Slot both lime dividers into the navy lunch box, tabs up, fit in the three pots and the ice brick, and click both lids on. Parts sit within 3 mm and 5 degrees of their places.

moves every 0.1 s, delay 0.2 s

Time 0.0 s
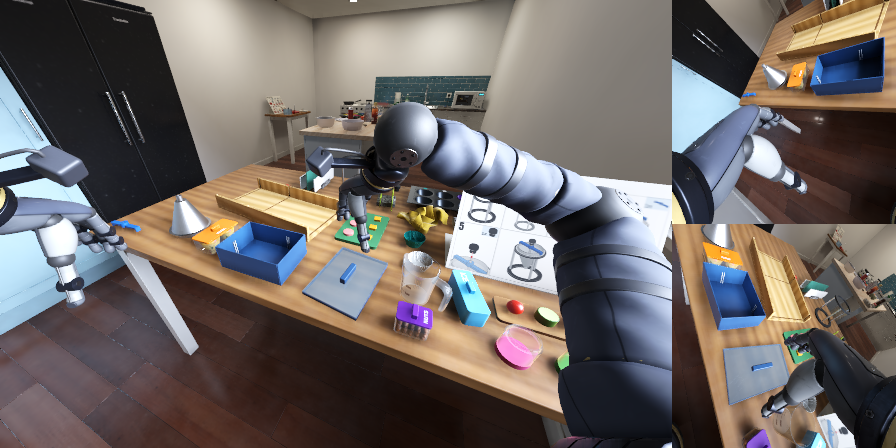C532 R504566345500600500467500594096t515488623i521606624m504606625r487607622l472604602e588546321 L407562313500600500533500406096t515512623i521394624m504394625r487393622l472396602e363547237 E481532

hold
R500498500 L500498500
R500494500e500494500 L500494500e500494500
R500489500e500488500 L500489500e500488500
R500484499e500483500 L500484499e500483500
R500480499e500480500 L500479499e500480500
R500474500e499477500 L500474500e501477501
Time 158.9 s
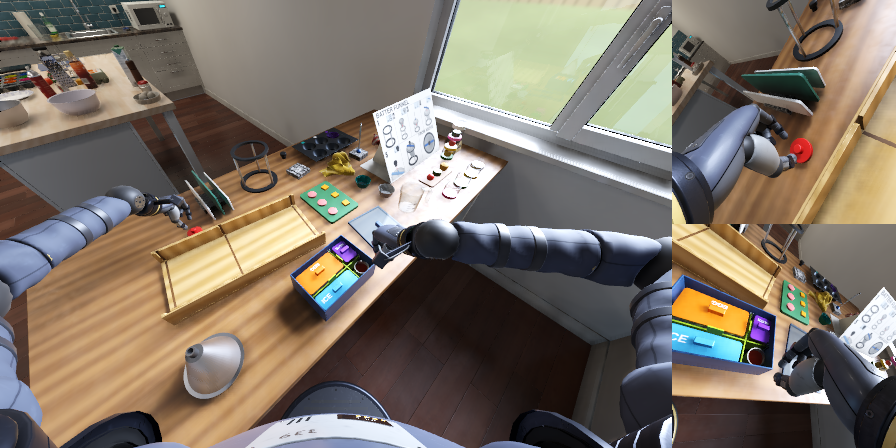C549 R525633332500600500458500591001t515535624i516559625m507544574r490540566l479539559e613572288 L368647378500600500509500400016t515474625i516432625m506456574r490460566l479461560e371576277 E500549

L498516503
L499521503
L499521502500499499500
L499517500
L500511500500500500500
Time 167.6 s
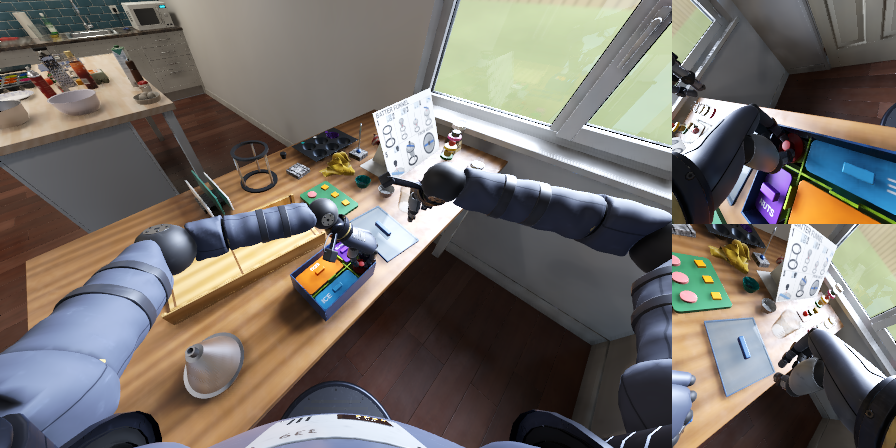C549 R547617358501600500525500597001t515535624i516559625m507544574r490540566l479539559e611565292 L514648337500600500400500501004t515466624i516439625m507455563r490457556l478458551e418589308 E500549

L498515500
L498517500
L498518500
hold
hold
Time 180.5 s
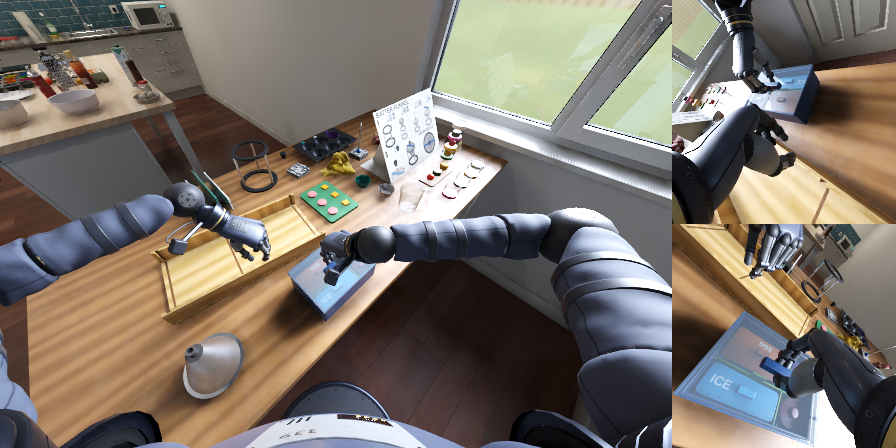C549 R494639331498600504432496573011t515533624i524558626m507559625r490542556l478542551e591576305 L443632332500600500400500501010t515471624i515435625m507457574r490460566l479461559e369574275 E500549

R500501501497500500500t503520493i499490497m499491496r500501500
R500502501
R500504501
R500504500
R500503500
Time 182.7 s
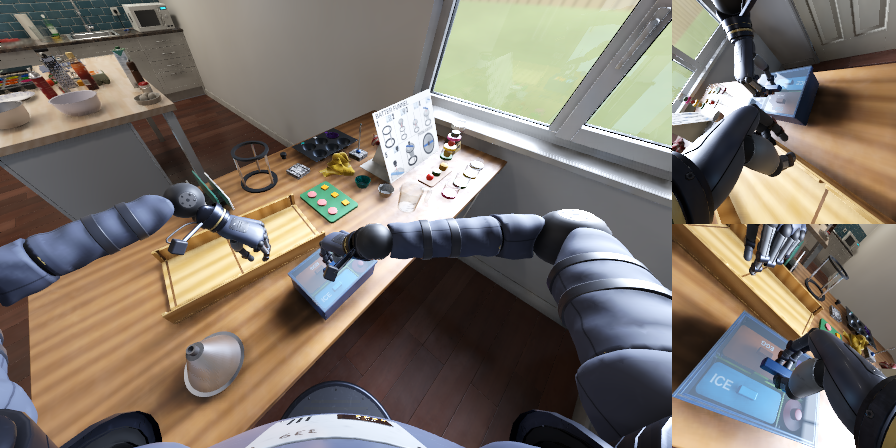C548 R493641333499600501432498573010t514532624i524557625m506558624r490543556l478542551e589577307 L442632333500600500400500501010t515471624i515435625m507457574r490460566l479461559e369575276 E500549

R502501500
R501499500
R501498500
R501498501
R501497501
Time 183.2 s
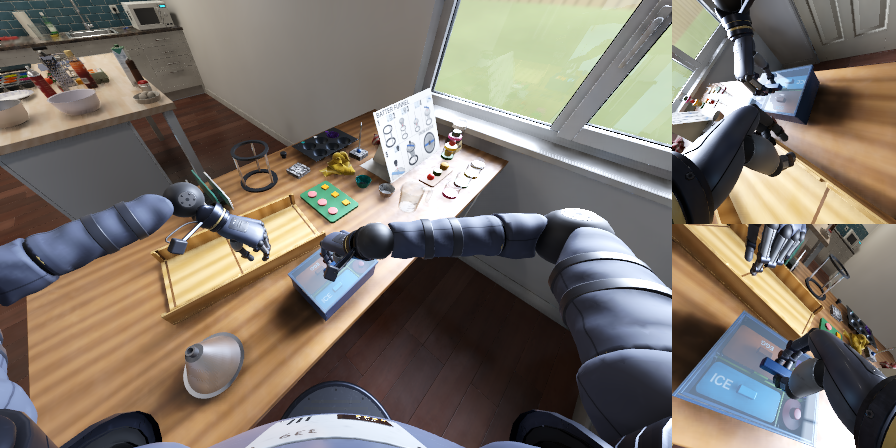C549 R494640332499600500432499573011t515532624i524558625m507558625r490543556l478542551e590576305 L443632332500600500400500501010t515471624i515435625m507457574r490460566l479461559e369574275 E500549

hold
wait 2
R500500500
R500502500
R500502500
hold
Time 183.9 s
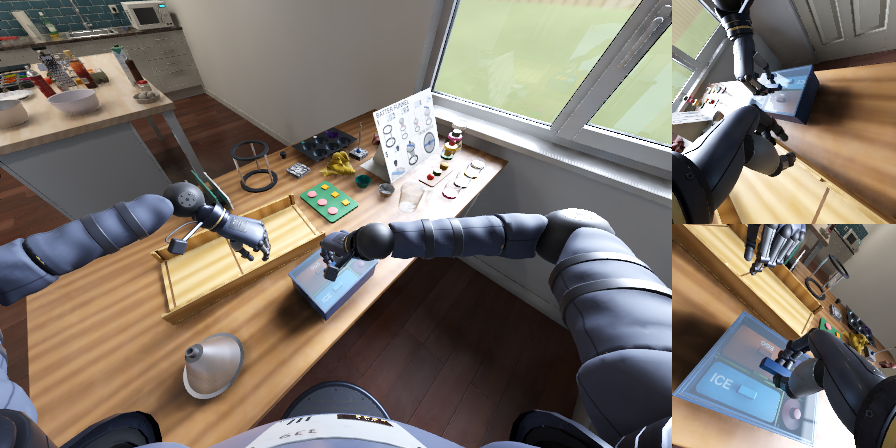C549 R494640332499600501432499573011t515532624i524558626m507558625r490543556l478542551e590576305 L443632332500600500400500501010t515471624i515435625m507457574r490460566l479461559e369574275 E500549

hold
Rt501510497i499494498m500495498
R500500500t500501500i500501500m500500501
Rt500499500i500502500m500502500
Rt500498500i500503500m500503500
Rt500497500i500504500m500504500
Rt500495500i500507500m500505500r500499502l500499501
Rm500504500r500497503l501498505
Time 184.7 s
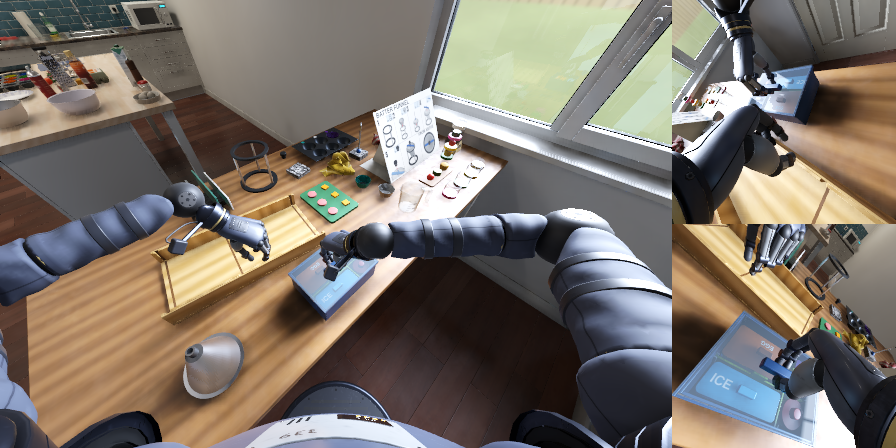C549 R494640332499600501432499573016t515530624i524560626m507561625r490543556l478542551e590577305 L443632332500600500400500501010t515471624i515435625m507457574r490460566l479461559e369574275 E500549

Rt500499500m500503500r500498506l500499504
R500498499i500501500r500499504l501498504
R501492499r500500503l500499504
R502484500r500500502l501499504e503487502
R506476500r500500502
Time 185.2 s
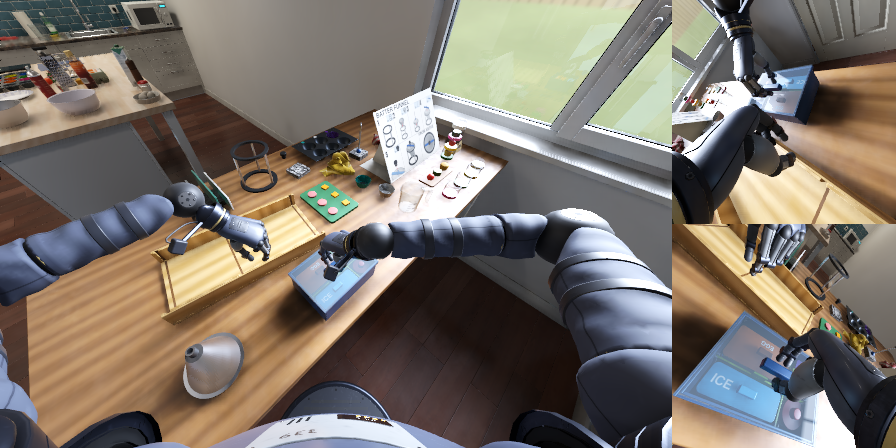C549 R494640332499600500432499573025t515527624i524567626m507566625r490540562l479540555e590577305 L443632332500600500400500501010t515471624i515435625m507457574r490460566l479461559e369574275 E500549

R512472498r500500502
R521468496r500500502l500500501
R530466495r500500502
R536466495
R536468495e532476476
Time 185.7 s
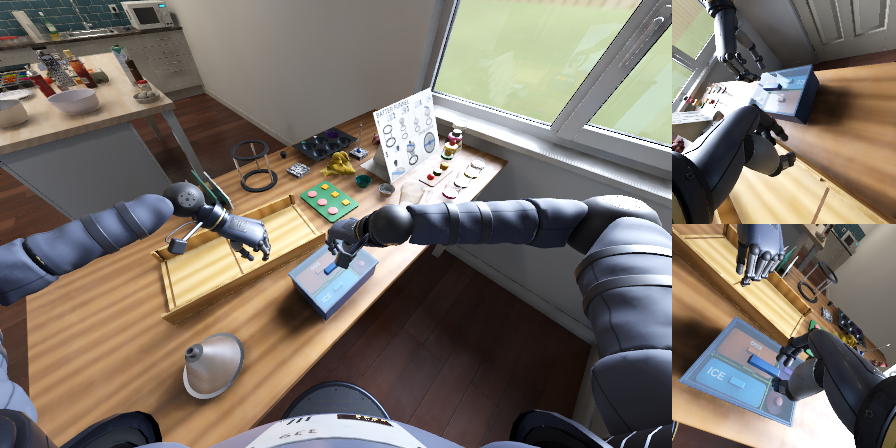C549 R501625331499600501432499573024t515527624i524567626m507566625r490540565l479539559e596568304 L443632332500600500400500501010t515471624i515435625m507457574r490460566l479461559e369574275 E500549

R533471495e530477475
R529475495
R522481497
R515488498
R508494499
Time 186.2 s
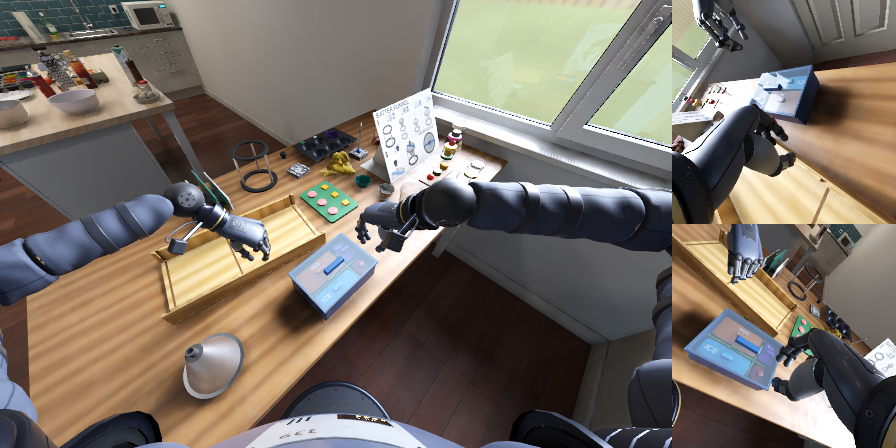C549 R518610328499600501432499573024t515527624i524567626m507566625r490540566l479539559e612557291 L443632332500600500400500501010t515471624i515435625m507457574r490460566l479461559e369574275 E500549

hold
hold
hold
hold
hold
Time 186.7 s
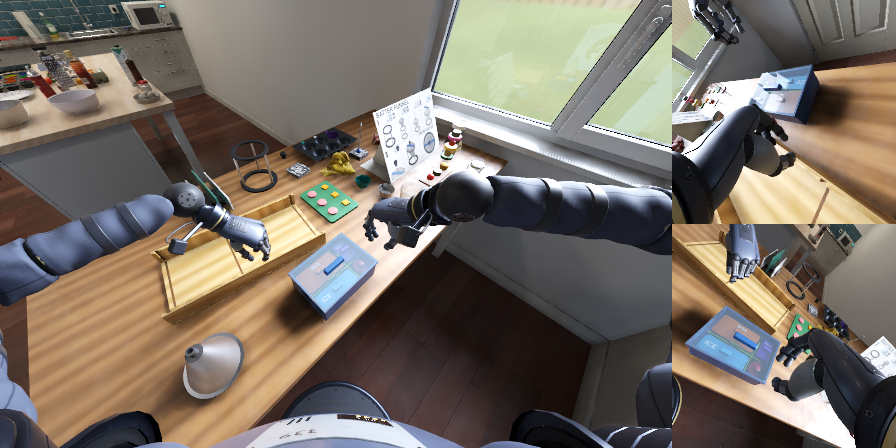C549 R521608328499600501432499573024t515527624i524567626m507566625r490540566l479539559e616555287 L443632332500600500400500501010t515471624i515435625m507457574r490460566l479461559e369574275 E500549

hold
hold
hold
hold
hold
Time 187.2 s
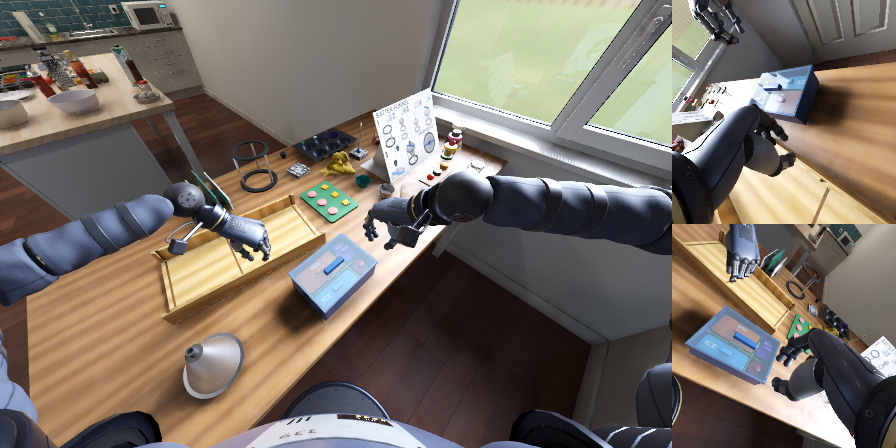C549 R521608328499600501432499573024t515527624i524567626m507566625r490540566l479539559e616555287 L443632332500600500400500501010t515471624i515435625m507457574r490460566l479461559e369574275 E500549

hold
hold
hold
hold
hold
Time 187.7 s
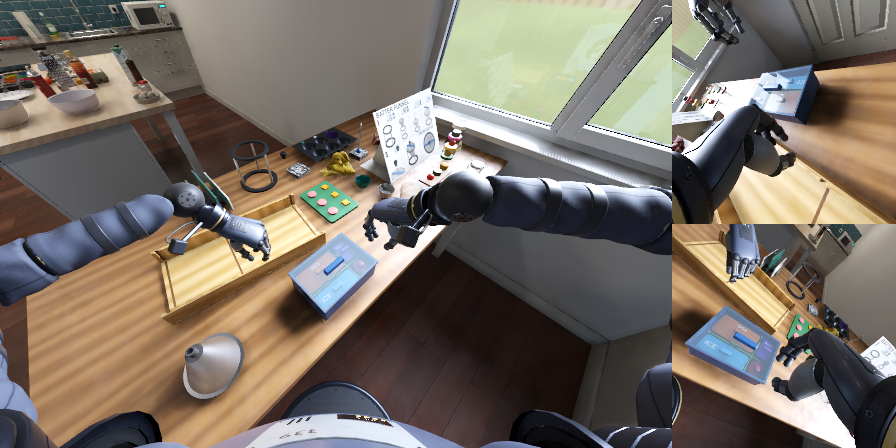C549 R521608328499600501432499573024t515527624i524567626m507566625r490540566l479539559e616555287 L443632332500600500400500501010t515471624i515435625m507457574r490460566l479461559e369574275 E500549

done
